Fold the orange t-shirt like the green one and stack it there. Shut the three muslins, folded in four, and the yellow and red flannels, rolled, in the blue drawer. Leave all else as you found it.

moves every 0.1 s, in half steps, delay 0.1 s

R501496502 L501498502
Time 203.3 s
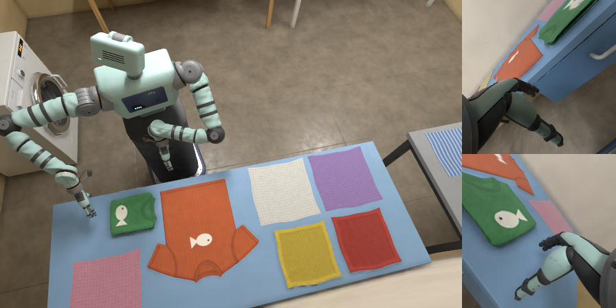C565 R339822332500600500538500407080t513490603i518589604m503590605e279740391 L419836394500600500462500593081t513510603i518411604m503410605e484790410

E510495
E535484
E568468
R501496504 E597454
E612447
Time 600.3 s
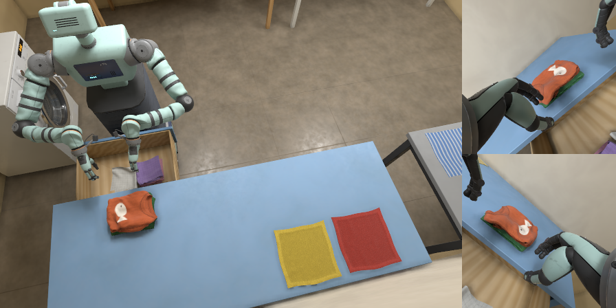C565 R345805366517598490520486403037t512515605i518564605m504564605e262781412 L389804375489598483480514597037t513486605i518436605m503436606e445785452

hold
B500503500
B500511500
B500523501
B501535501
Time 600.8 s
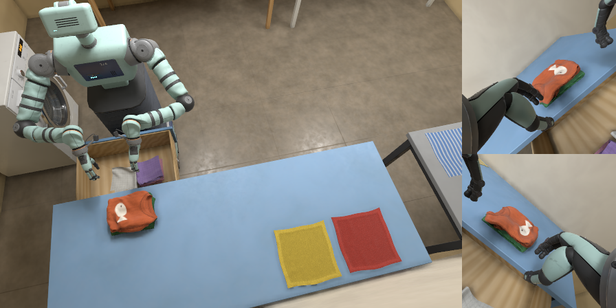C565 R348805367517598490520486403037t512515605i518564605m504564605e267781413 L392804376490598483480514597037t513486605i518436605m503436606e450785453

B501545501
B501553501
B501558502
B501562502
B501563502
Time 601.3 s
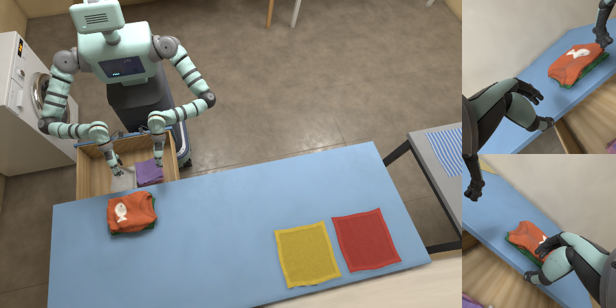C565 R380805373517598490521486403037t512515605i518564605m504564605e296781418 L423805382489598483479514597037t513486605i518436605m503436606e479785459

B501562502
B501559502
L500496502 B500552501
B500544501
B501535501
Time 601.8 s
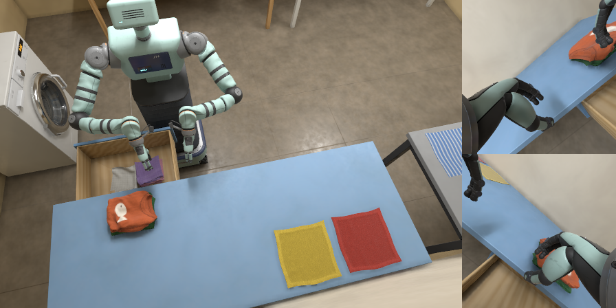C565 R411805379516598490522486403037t512515605i518564605m504564605e326781424 L455805389489598483479514597037t513486605i518436605m503436606e509785466

B501523501
B500511500
B501506500
B503513500
B505525500
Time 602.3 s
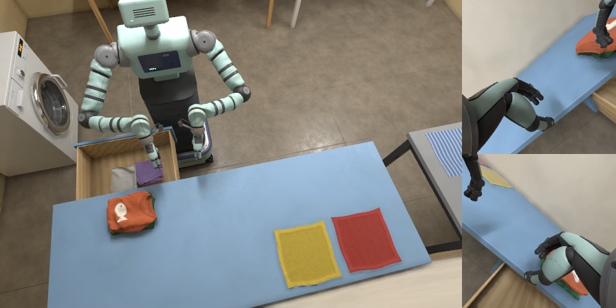C565 R417805380517598490521486403037t512515605i518564605m504564605e335781425 L461804390490598483479514597037t513486605i518436605m503436606e518785467

B508537501
B510546501
B512554501
B513559501
B514561501
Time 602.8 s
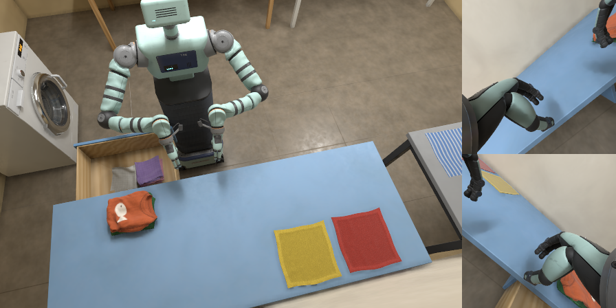C565 R447805380517598490522486403037t512515605i518564605m504564605e363781425 L490804390489598483478514597037t513486605i518436605m503436606e545785468

B514560500
B513558500
B511553501
B510546501
B508536501
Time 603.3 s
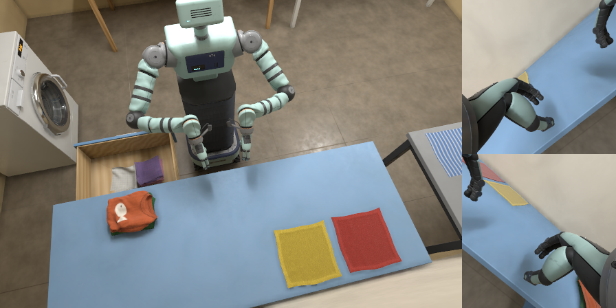C565 R479805381516598490522486403037t512515605i518564605m504564605e394781425 L522805391489598483478514597037t513486605i518436605m503436606e576785468

B505525501
B502512500
L489494502500500498500 B503505500
B508506500
L500498500 B516513500
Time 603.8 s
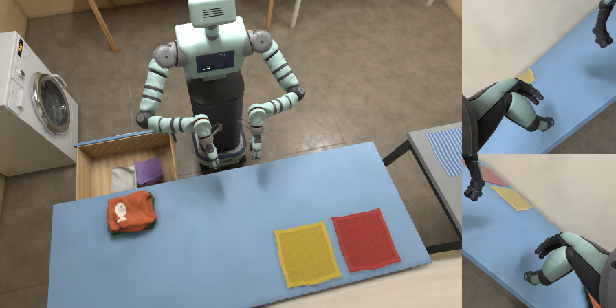C565 R485804380517598490522486404037t512515605i518564605m504564605e402781424 L529804391490598483478514597037t513486605i518436605m503436606e584784467

B523520500
B530526500
B537532500
B542537499
B545540499
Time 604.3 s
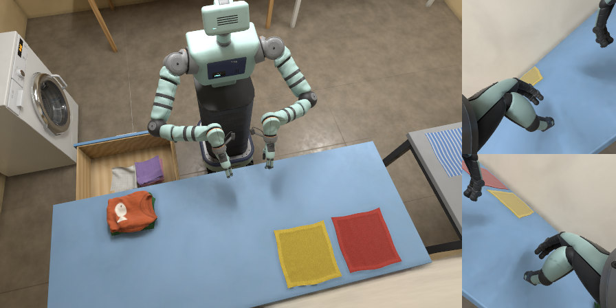C565 R505805366517598490522486403037t512515605i518564605m504564605e421781410 L549804376490598483478514597037t513486605i518436605m503436606e603784454

B548542500
B550543500
B550543500
B549542500
B547541500
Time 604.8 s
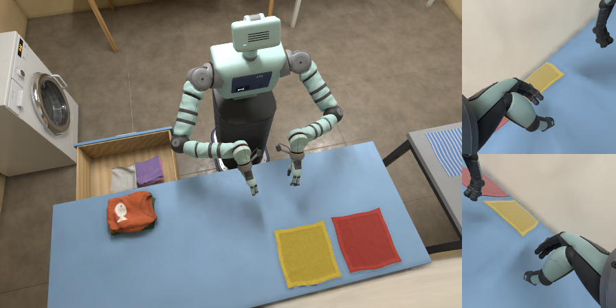C565 R534805345517598490522486403037t512515605i518564605m504564605e450781389 L578805355489598483478514597037t513486605i518436605m503436606e632784432

B543538500
B539534500
B533529500
B527523500
B519517500
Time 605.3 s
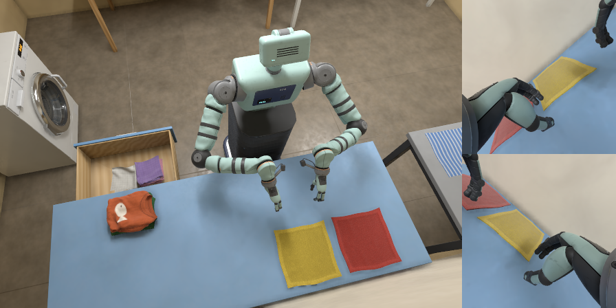C565 R556805329516598490522486403037t512515605i518564605m504564605e472781374 L600805339489598483478514597037t513486605i518436605m503436606e654785417

B512510500
hold
hold
hold
hold
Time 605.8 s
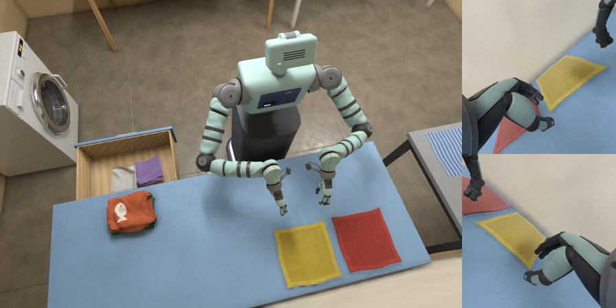C565 R558804327517598490522486403037t512515605i518564605m504564605e475781371 L602804337490598483478514597037t513486605i518436605m503436606e657784414

hold
hold
hold
hold
R498496502 L498496502
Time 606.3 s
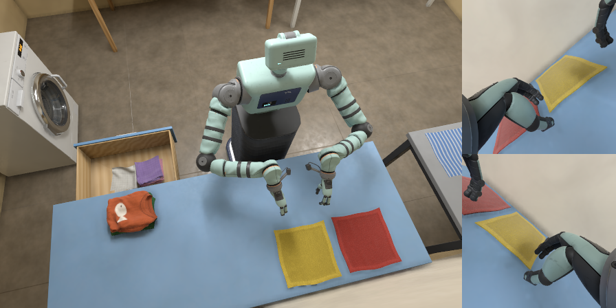C565 R559805327517598490522486403037t512515605i518564605m504564605e475781371 L603804337489598483478514597037t513486605i518436605m503436606e657784414

R502502490 L500502490
R507506477502500500500 L502508474502500500500
R511514461504500501500 L504514456504500501500
R513522452504500501500 L502522445504500501500
R514528450504500501500 L503528443504500501500
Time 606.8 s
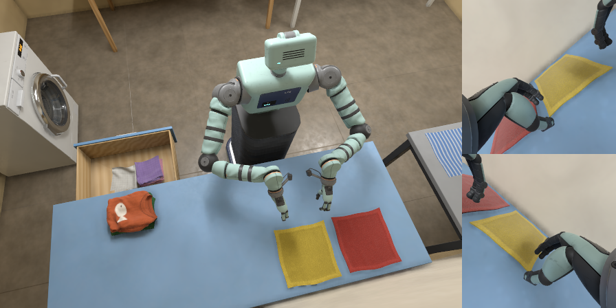C565 R561809319516598493522489403037t512514605i518564605m504564605e479781370 L603808328489598486478511597037t513486605i518436605m503436606e653784410

R514530450504500501500 L502530445504500501500
R515534452504502501500 L503534449506500501500
R515536454506502501500 L503538451506500501500
R514540456506500501500 L503542451506500501500
R515544460506500501500 L504546456506500501500
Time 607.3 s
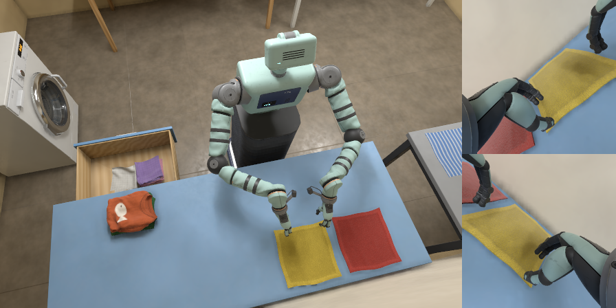C565 R565819305515599499522495402037t512514605i518564605m504565605e490781368 L604819313488599493478505598037t513486605i518436605m503436606e643782403

R514550466506500501500 L502548464506500501500
R510552476506500501500 L502552474506500501500
R505544487 L501544486
R502532498 L498532498
R499516504 L499516504
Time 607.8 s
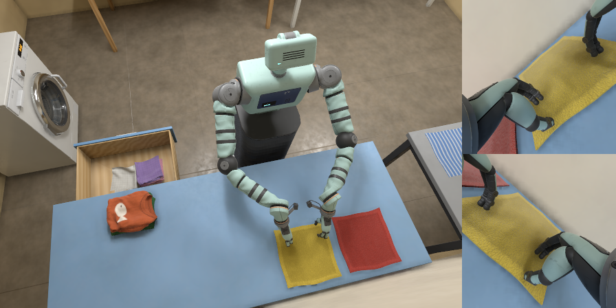C565 R568832299514599503522500402037t512514605i518564605m504565605e499782369 L604832306487599497478500598037t513486605i518436605m503436606e635783400

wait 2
R500496502
hold
R500498502 L500498502
R500502502
R501504504 L499500504
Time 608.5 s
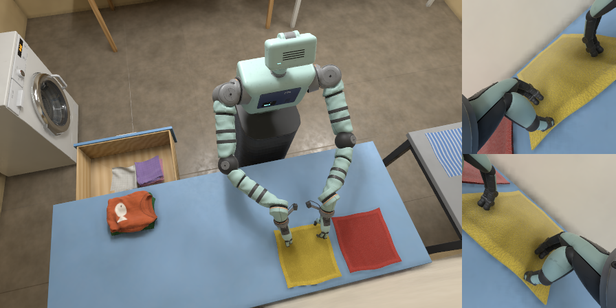C565 R568833299514599503522500402037t512514605i518564605m504564605e499783369 L604833306487599497478500598037t513486605i518436605m503436606e634783400

R501504504
R501506504 Lm500500499
Rt500502500i500498500m500498500 L500500502t500498500i500503500m500503500
R500504502t501505499m500499500 Lt500492499i500505499m500503499
Rt501513498i500493499m500497500 L500500500t501484497i499510498m500505499
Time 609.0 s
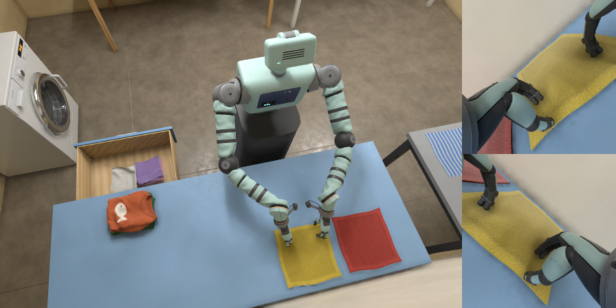C565 R568834299514599502522499402037t512515605i518564605m504564605e500783369 L604834307487599496478501598036t513485604i518437605m503436605e634783400

Rt502520495i500488498m500494499 Lt502479495i499513497m500507498
R499502504t502519495i500488497m500493499 L500502502t501486496i500509498m500506499
Rt501511497i500492498 Lt500496499i500503500m500504500
R499502504t500501501i500498500m500497501 L499500504t499504502i500499501m500502501
Rt499495503i500502502 Lt499506503i500497502
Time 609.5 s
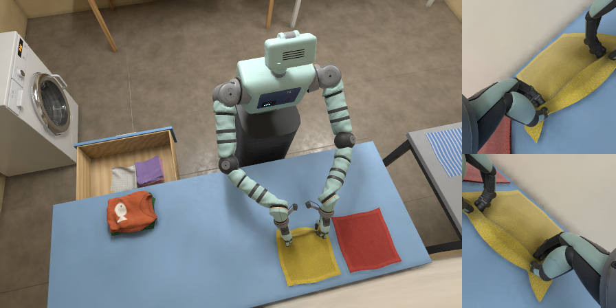C565 R568834299514599502522499402007t515535600i518551603m504558603e500783369 L604834306487599496478501598009t514467601i517448603m503443603e634783400

Rt499493503i500503502 L499502504t499506502
Lm500501501
R501504504t499496501m500499501 Lt500503501
Rt499496501 Lt500503501
Ri500502500 Li500498501
Rt499496501m500500501 Lt500503501i500497501m500500501
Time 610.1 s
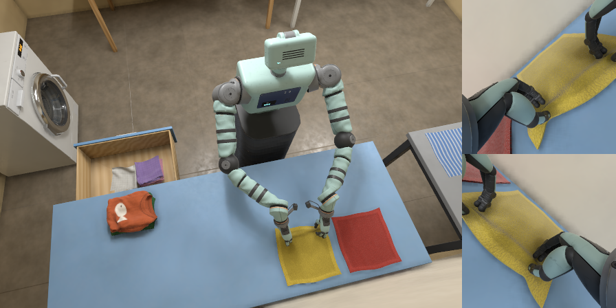C565 R568834299514599502522499402015t513528603i518554604m504556604e500783369 L604834306487599496478501598016t513474604i517446605m503443604e634783400

Rt499494501i500504500m500502501 Lt500505501i500496501m500498501
Rt500492501i500505501m500503501 Lt500506501i500495500
Rt500492501 Lt499506500i501495500m500497501
R500504502t500492501i500504501m499503502 Lt499506500i501495500
Rt499493501 Li501495500m500497501
Rt499493501i500504501m499503502 Lt499504501
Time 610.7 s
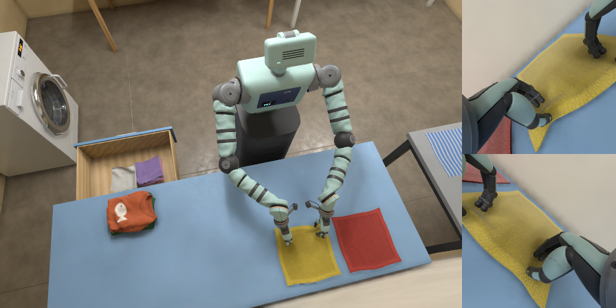C565 R568834299514599502522499402023t513522604i517558605m504557604e500783369 L604834307487599496478501598025t513480604i518442605m503443604e634783400

Rt500499501i500499501m500500502 Lt500499501i500501501m500500502
Rt500504500i500497500m500501501 Lt500496500i499502500m500499501
Rt501513497i500492498m500498500 Lt501488497i499508499m500502500
R498504502t502521494i500487496m500494499 Lt502479493i499513496m500506498
Ri500488496 Lt502481494i500512497
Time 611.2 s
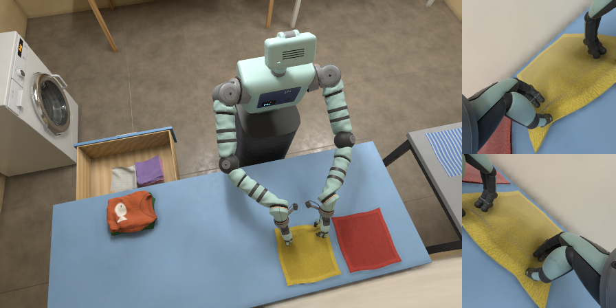C565 R568834299514599502522499402017t513526603i518555605m503556604e500783369 L604834307487599496478501598018t513474603i517444605m504443604e634783400

R499504504t501513496m500495499 Lm500505499
Ri499494498m500496499 L499502504t500493498i500506499m500504500
Rm500497500 Lt500492497
Rt500506498i500494499 Li499507498m500504500
Rt500503499i500496499m500500501 L499504504t500493498i500506498
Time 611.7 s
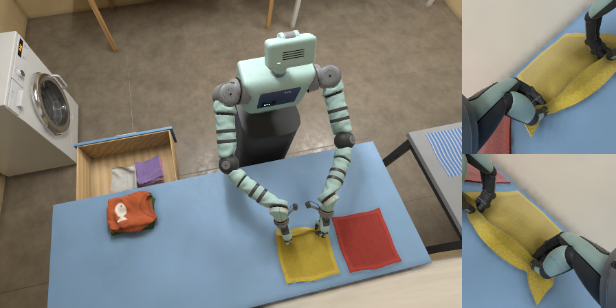C565 R568834299514599502522499402001t514536601i517550604m503549603e500783369 L604834306487599496478501598003t514465601i517450604m504449603e634783400

Rt500500501i500497500 Lt499497499i500504499m500502500
R499504504t499498501i500499500m500501501 Lt499500501i500502500m500501501
Rt499497502i500500501m500501502 Lt499502501i500501500
Rt499496502 Lt499503501i500499500m500500501
R500506502t499498501i500499500 Lt499501501i500501500m500501501
R500506502t500503499i500496499m500499501 Lt500495499i500504499m500503500
R499506504502500500500t500502500i500498500 Lt501487495i500509497m500505499
R499504504t499500500i500499500m500500501 Lm500505499
Rt500501500i500498500 Li499509497m500505499
Rt500508497i500494498m500497500 Lt501487495
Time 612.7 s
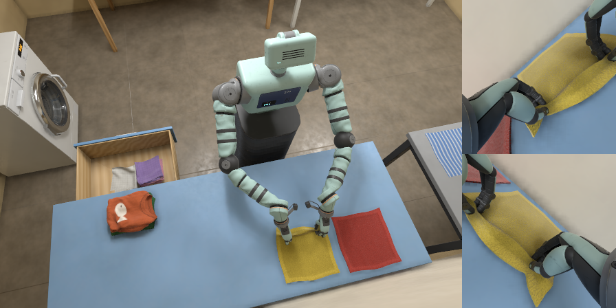C565 R568834299514599502522499402003t514533603i517548605m504549604e500783369 L604834306487599496478501598002t514466602i517451604m503451603e634783400

Rt501515494i500490496m500495499 Lm500505499
Rt501516493i499489495 Li500510496
Rm500496499 Lt501486494m500505499
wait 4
Rm500496499
hold
hold
R497496503i500488496 L501496504
R497486503 L501486506
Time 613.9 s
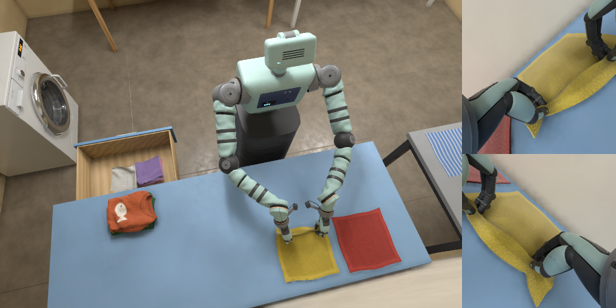C565 R568834299514599503522500402000t513535603i516548604m503546604e500783369 L604834306487599496478501598002t514466603i518451604m503451604e634783400

R498472508t502516493 L498472508m501505498
R497460514i500488495 L497460512i499511496m501505498
R496460519m501496498 L496458519
R495462523t502517493 L496462526
R494464527 L494466527t501485494
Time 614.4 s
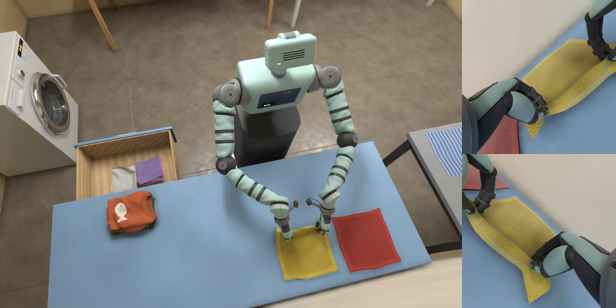C565 R567826302514599503522500402000t513534603i517547605m504546604e495782368 L604826309487599496478501598001t514466603i517452604m504452604e639783401

R493468529498500500500 L494468527
R495472532494500499500 L493470531496500501500m500505498
R492472533490500498500 L492472533490500500500
R493478529490500498500 L495478530490500498500
R495486521494500499500i500487495 L495484521494500499500
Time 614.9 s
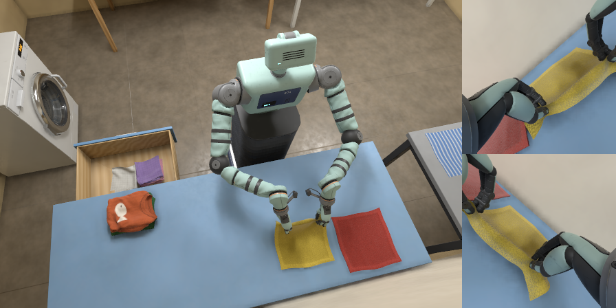C565 R565819310515599497521494403000t513535603i517548605m504546604e487783370 L602819317487599491478506597001t514466603i517451605m503452604e645785406

R497492512 L497492512
R499496504 L499498504498500500500
hold
hold
hold
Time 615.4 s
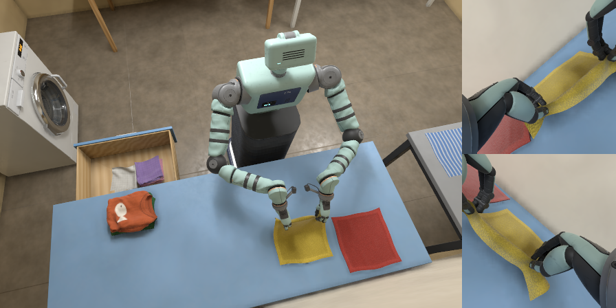C565 R565817311515599496521492403000t514535603i518547605m504546604e486784370 L602818319488599489478508597001t514466603i517451605m503452604e646786407

hold
R498492510496500499500 L498492510
R496486518494500499500 L496486516496500499500
R494480525494500499500 L495478523494498499500
R493474531492500498500 L493472531492498498500
R493466539490498498500e476498505 L493466539490500498500e519502515
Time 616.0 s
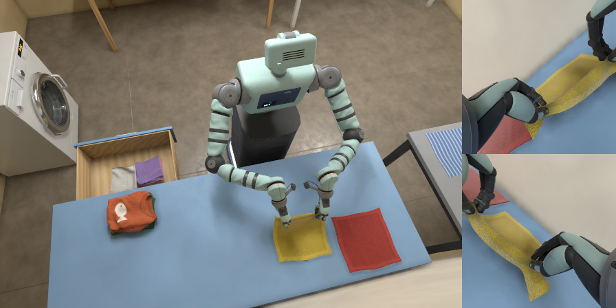C565 R564814315516598491521488403000t514535603i518547605m504546604e483785371 L601814322489598486478511597001t514465603i517451605m503452604e648787409

R492460543488498497500 L490460545488500497500e521502515
R490458545486500497500 L489458547487500495500
R490458545486500497500 L490458545487500495500
R490456545488500497500 L490456543488500497500
R490456543488500497500 L490456543488500497500
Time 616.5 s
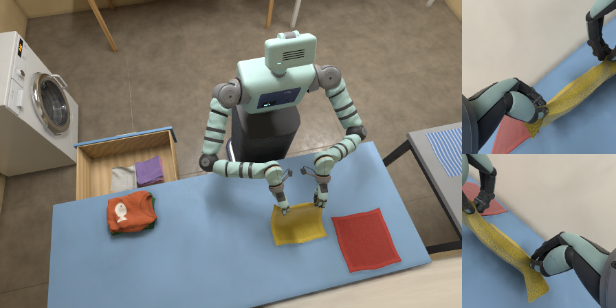C565 R562804326519596480521476405000t514535603i518547605m504546604e476786373 L598804334492596474478524595001t514465603i517451605m503452604e653789413

R490456543486500497500m500495498 L490454543486500497500
R492454543486500497500 L490454543486500497500
R493454541486500499500 L491454541486500497500
R491452539486500499500e498496500 L491452539486500497500e502496500
R492450537488500497500e501494496 L492450537488500497500
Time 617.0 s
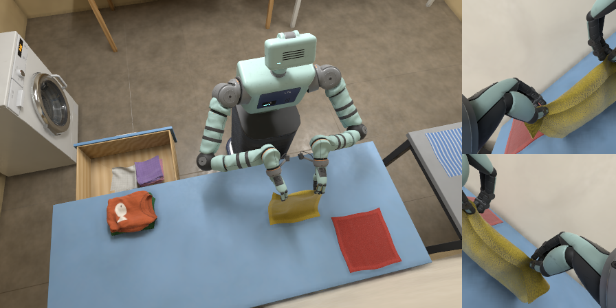C565 R559792337522592467521463410000t514535603i518548605m504546604e474786375 L596791344494592461479537591001t514465603i517451605m503452605e654790415

R494450536488500497500e505496497 L492450533489500495500
R495456530490500498500e507498495 L493456529491500496500i500512495
R495462523492500498500e507496495 L493462523492500498500
R496470516494500499500 L496470516494500499500
R497478512496500499500 L497478512496500499500
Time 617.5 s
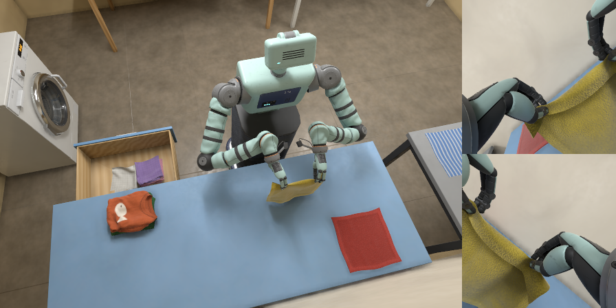C565 R557780345524588458520454414000t514535603i518548605m504546604e476785374 L594780352497588453480546587001t514465603i518451605m503452605e652789414

R498488508 L498488508
hold
hold
hold
hold
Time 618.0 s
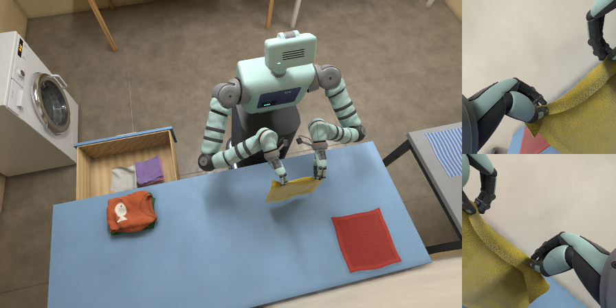C565 R557778345524587458520453414000t514535603i518548605m504546604e477786373 L594778352497588452480547586001t514465603i518451605m503452605e651789413

hold
hold
hold
hold
hold
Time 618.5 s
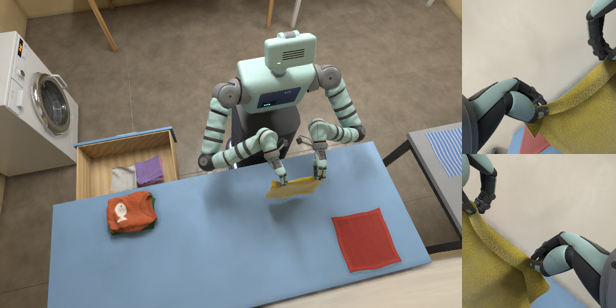C565 R557778345524587458520453414000t514535603i518548605m504546604e477786373 L594778352497588452480547586001t514465603i518451605m503452605e651789413

hold
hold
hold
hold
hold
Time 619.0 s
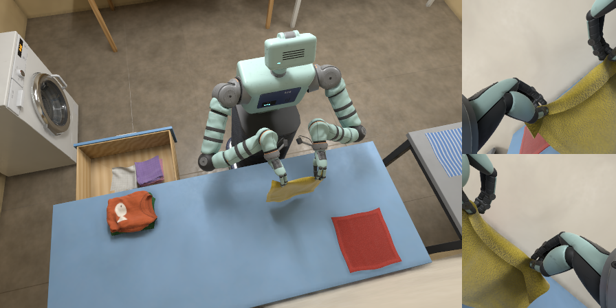C565 R557778345524587458520453414000t514535603i518548605m504546604e477786373 L594778352497588452480547586001t514465603i519451605m503452605e651789413

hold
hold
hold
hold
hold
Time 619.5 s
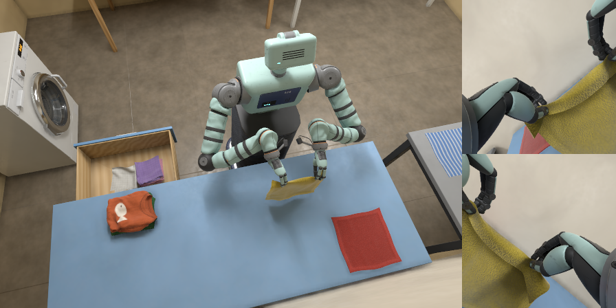C565 R557778345524587458520453414000t514535603i518548605m504546604e477786373 L594778352497588452480547586001t514465603i518451605m503452605e651789413

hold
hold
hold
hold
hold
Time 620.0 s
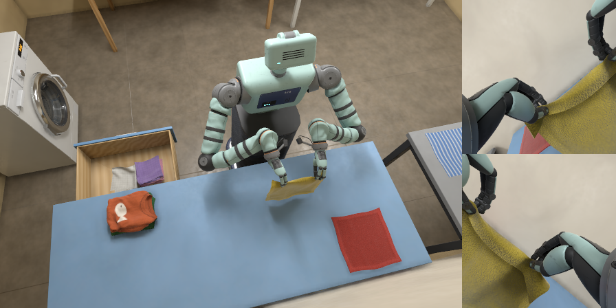C565 R557778345524587458520453414000t514535603i518548605m504546604e477786373 L594778352497588452480547586001t514465603i518451605m503452605e651789413

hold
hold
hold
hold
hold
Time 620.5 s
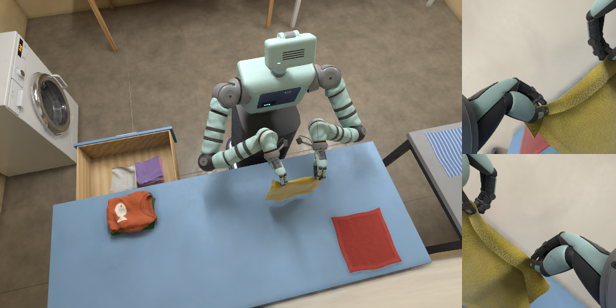C565 R557778345524587458520453414000t514535603i518548605m504546604e477786373 L594778352497588452480547586001t514465603i518451605m503452605e651789413

R501500496 L501500496
R505502489 L503502488
R506506481 L504506482
R506510475500502500500 L507512479
R507518471498502502500 L509520471498502500500
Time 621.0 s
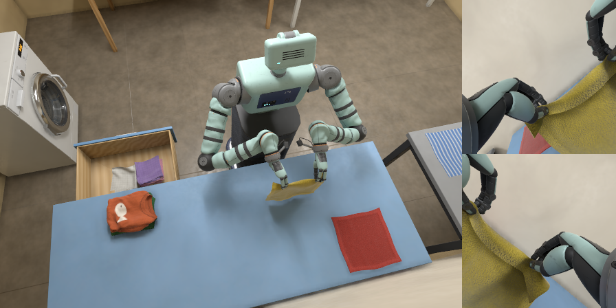C565 R558780342524587458519453414000t514535603i518548605m504546604e476785373 L595780349497588452480546586001t514465603i519451605m503452605e653788414

R507524469 L507526469496502499500
R507530469496500499500 L507530469494500499500
R507534471493500496500e485496503 L507532471494500499500
R505534470492500498500e487496503 L506534473492500498500e511496507
R504532472492498498500 L506534473492500498500
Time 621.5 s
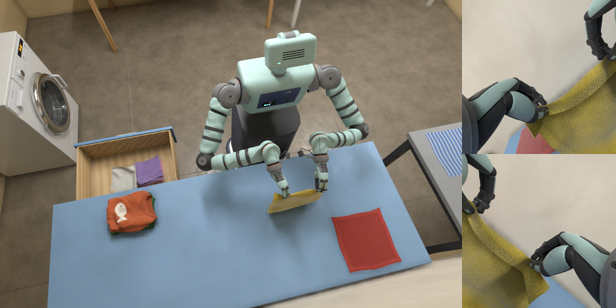C565 R560789332524585454518449416000t514535603i518548605m504546604e473784374 L597788340498586449481550585001t514465603i519451605m503452605e656788416

R506534473492498498500 L507534471492500500500
R507534471492500498500 L507534471492500500500
R507532469494500499500 L507532471494500499500
R507532471495500497500 L507532471494500499500
R507532471493500496500 L507532471492500498500
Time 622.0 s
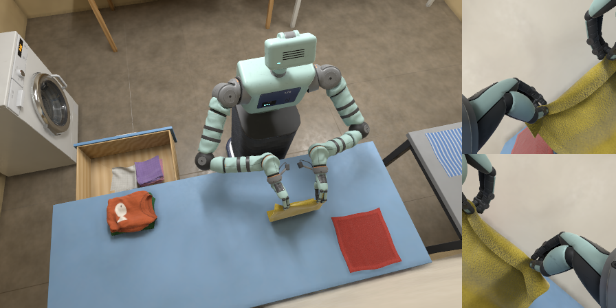C565 R562799323525582449518444419000t514535603i518548605m504546604e473786375 L599799331499582443482556581001t514465603i519451605m503452605e656789417

R507532471492500498500e509502498 L507532471492500498500e497500495
R507534471492500498500e509500496 L507534471492502498500
R507534471492500498500 L507534471492500498500
R507532471492500498500 L506534473492500498500
R507532471492500498500 L506534473492500498500
